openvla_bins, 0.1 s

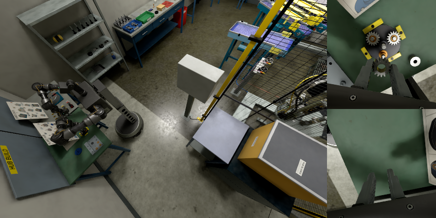R -1268 91 1488, 9 43 90, -65 71 -28, 24. L -1049 257 1401, 0 44 90, -10 -90 43, 34. Base. Camera 2245, -9 -43 -90

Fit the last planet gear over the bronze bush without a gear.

128 128 128 128 128 128 55 128 128 128 128 128 128 51 128 128 128
